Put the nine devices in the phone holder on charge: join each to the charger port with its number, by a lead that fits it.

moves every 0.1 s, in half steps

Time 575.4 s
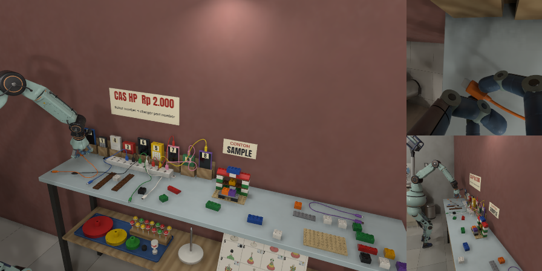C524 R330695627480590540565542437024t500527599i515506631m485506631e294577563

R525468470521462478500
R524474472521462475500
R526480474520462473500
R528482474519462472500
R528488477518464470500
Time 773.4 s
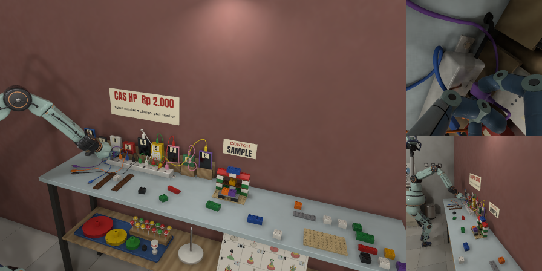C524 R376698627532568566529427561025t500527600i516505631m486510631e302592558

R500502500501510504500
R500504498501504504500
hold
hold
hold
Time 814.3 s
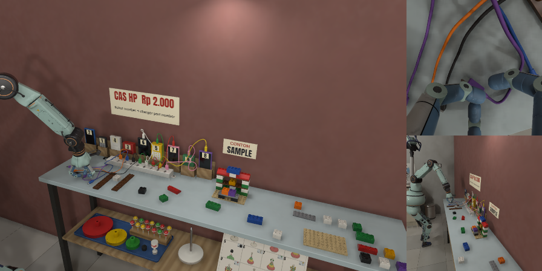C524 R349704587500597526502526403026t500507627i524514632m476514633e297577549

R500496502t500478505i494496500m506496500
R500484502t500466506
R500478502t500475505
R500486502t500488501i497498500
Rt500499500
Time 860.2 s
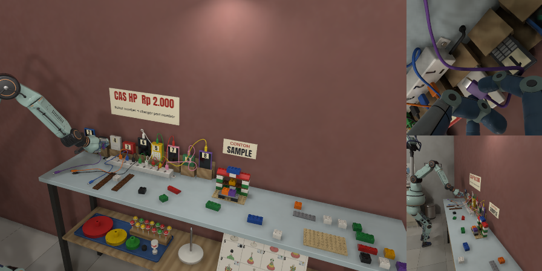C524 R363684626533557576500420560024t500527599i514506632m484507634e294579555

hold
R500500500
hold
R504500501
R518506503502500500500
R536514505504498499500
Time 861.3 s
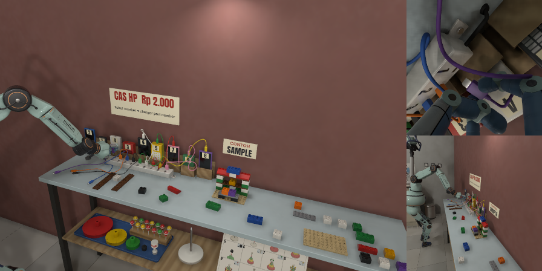C524 R376692628532551580498416554024t500527599i514506632m484507634e304593555

hold
hold
R500506498514498503500
R502512498524496504500
R502514498518498501500
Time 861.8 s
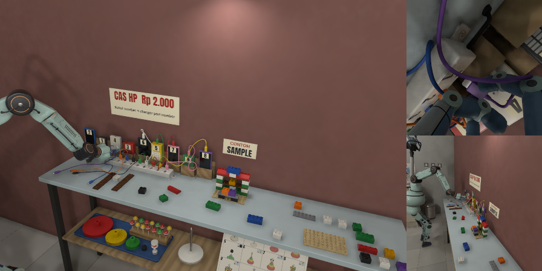C524 R376694628531544584499411546024t500527599i514506632m484507634e307597554

R500512498
R498510500502500500500
R500506500
hold
R500502500
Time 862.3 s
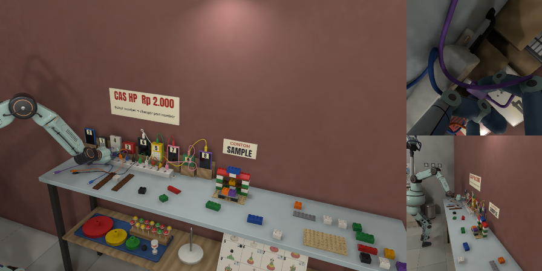C524 R376696628531541586499410543024t500527599i514506632m484507634e308600554

hold
hold
R502498502489500504500
R501496504478502508500
R501494506472504511500
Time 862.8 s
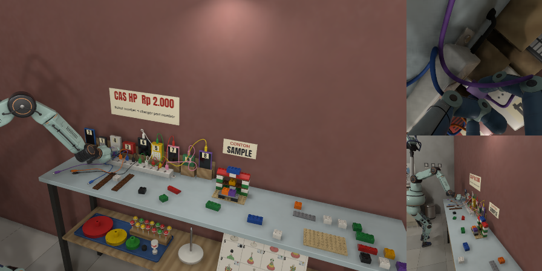C524 R376696628530548582502413550024t500527599i514506632m484507634e307598555

R501498506472504511500
R504498503482502507500
hold
hold
hold
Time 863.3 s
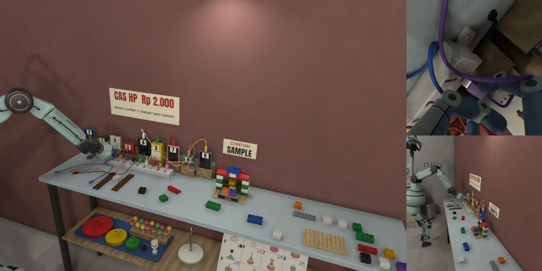C524 R377696629528560575507421561024t500527599i514506632m484507634e305595556

R498500502
R498502502
hold
R500504500
R500504500
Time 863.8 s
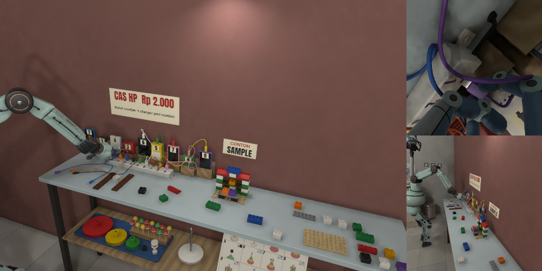C524 R376696629528560575507421561024t500527599i514506632m484507634e305595556

R500504500
hold
hold
R498500498498500502500
R499500496496500501500
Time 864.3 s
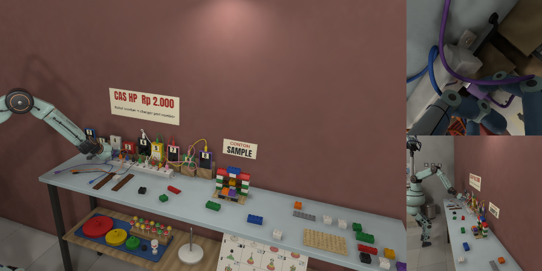C524 R376696629528561574507422562024t500527599i514506632m484507634e305595556

R499500494495500503500
R499500494497500506500
R499500494499500508500
R499500494499500508500
hold
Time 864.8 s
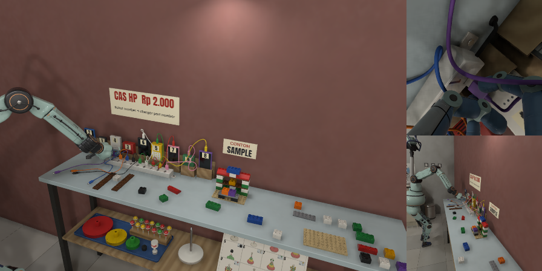C524 R376696627525564573511424564024t500527599i514506633m484508634e305594555

hold
hold
R500502500498502498500
R498502500497506493500
R498502502498508491500
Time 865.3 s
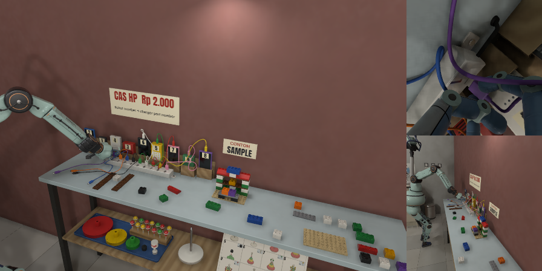C524 R376697627527564571511424564024t500527599i514506633m484508634e304593556

R498502502497508493500
R498502500499506496500
R498504498498506498500
hold
hold
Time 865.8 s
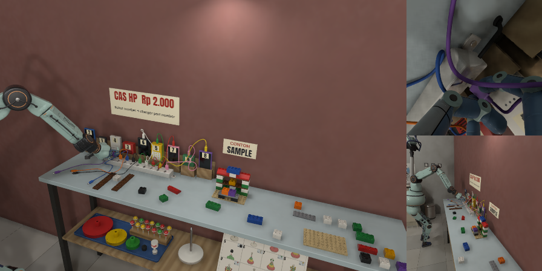C524 R375697627534564569511425565024t500527599i514506633m484508634e302592557

hold
R500502502500504500500
R500502502500508500500
R500502500502510502500
R500500500503508507500
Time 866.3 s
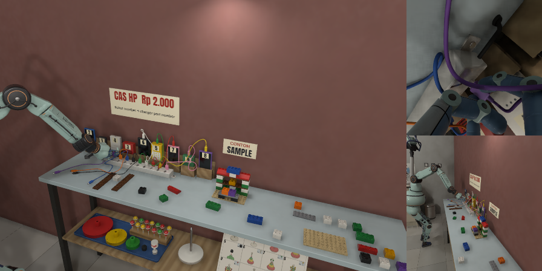C524 R375697627537564567515425564024t500527599i514506633m484508634e301591558

R502502498504506509500
R502502498504506511500
hold
hold
hold
hold
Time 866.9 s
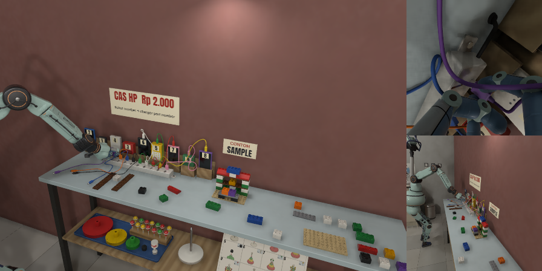C524 R375697627535565567522424561024t500527599i514506632m484508634e302592558

R500502498
R501504496
hold
R502504498
hold
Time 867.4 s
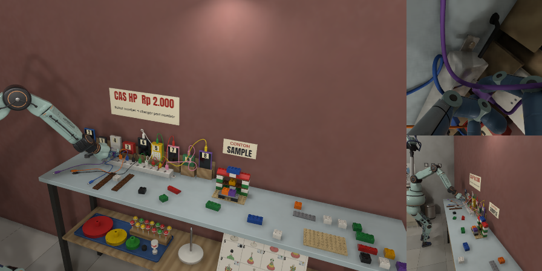C524 R376698626535565567522424561024t500527600i514506632m485509635e302592557

R502504500
R500504500
hold
hold
R502502500498500498500
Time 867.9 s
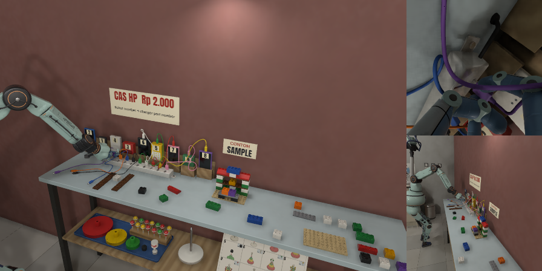C524 R375698626536565567522424561024t500527599i514506633m485509635e302592557

R502500502499500496500
hold
hold
hold
R500500500496500501500t500478523i503504500m499501497
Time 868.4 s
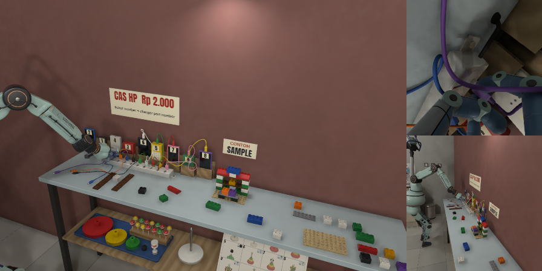C524 R376698626537565567521424562024t500527600i514506632m484509635e302592558

R500500500489500504500t500455532i505506500m497503497
R500500500489500506500i506507500
R500496502489500506500i504504500m496503499
R500498502490498508500t500477509i501501501m498501501
R503490505492496511500t500478508i500499500
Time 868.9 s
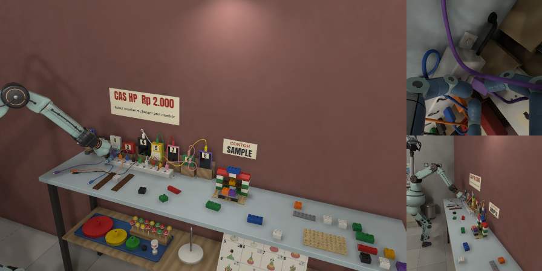C524 R375696626532573560524432570025t500484630i519512633m481511632e300590558

R505482507494496511500t500480507
R506476509492498511500
R506478509492496513500t500502500
R505486507492496513500t500507498
R504496503492498509500t500508498
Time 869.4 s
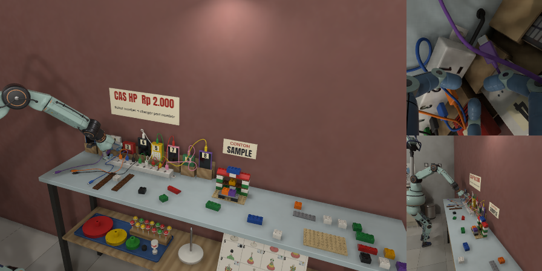C524 R377691628522580555529440575030t500475633i519511632m481511633e301591558

hold
hold
hold
hold
hold
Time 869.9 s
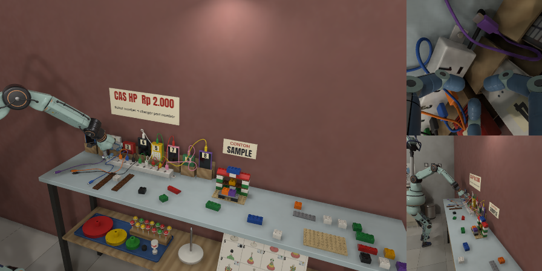C524 R377691629521581555529441576028t500478633i519511632m481511633e301591558

R498498498502500500500
R491486482504500499500
R482472466507500497500
R466466455511500496500
R448468454513500496500
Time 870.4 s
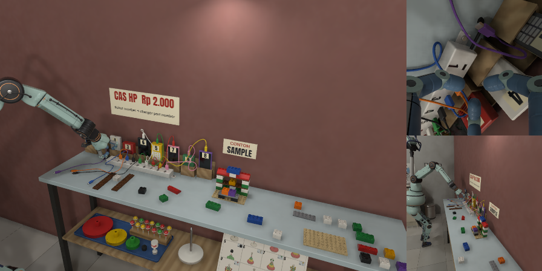C524 R371685621523577560528436571028t500478633i519511632m481511633e298583554

R435480468513500496500
R429492487511500496500
R435506508511498496500
R449512523509498496500
R472510519
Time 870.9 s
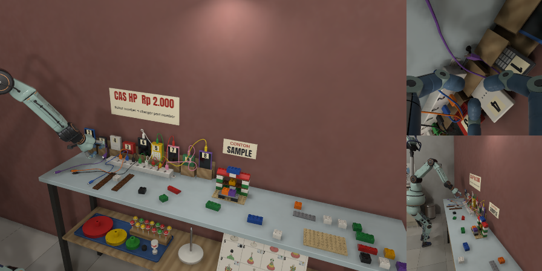C524 R355684621526570567525428565028t500478633i519511632m481511633e290574553

R491504506502500500500
hold
hold
R491494484495502503500t500504500i497498500m503498500
R477488469491504506500t500501499i497498499m503498499
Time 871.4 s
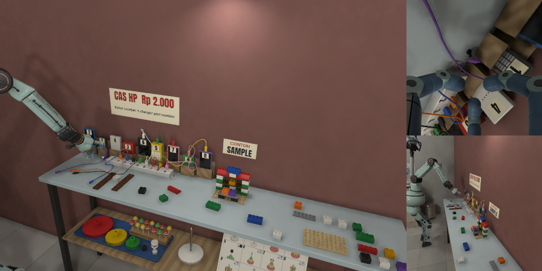C524 R353684619526571566527430566025t500480633i518510632m482511633e289573553

R466486463483510513500t500503500i497499500m503498500
R462490464476512520500t500502499i496498498m504498498
R464494473476512522500t500502501i499500501m501500501
R471496478476512520500t500502499i496498498m504498498
R475496481476512518500t500500501i501500501m499500501
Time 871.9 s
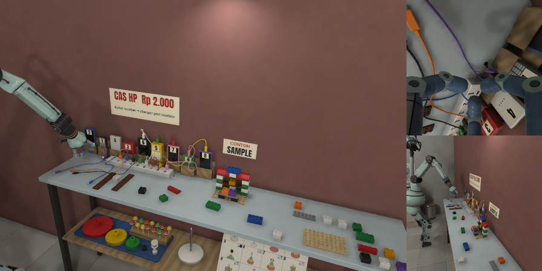C524 R344682611518586547544450574017t500482632i514508631m486509632e281565550

R473498483476514518500
R468500484474514520500
R467500482471516523500i501501501
R463500479467518526500
R459502478462520530500
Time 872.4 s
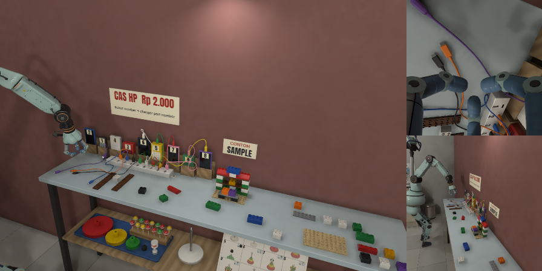C524 R335682605504598522562480576020t500482633i515509633m484509632e278564552

R457506480460522531500
R457508482462522532500
R455510479462520532500
R453516481462520532500
R452526483464520530500
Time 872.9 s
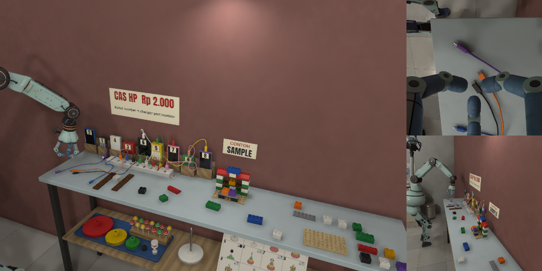C524 R322685598478597488576525561020t500482633i515509633m484509632e281571559

R456534486469516525500
R467536490479510516500
R483534495490506510500
R492520497
R498508500
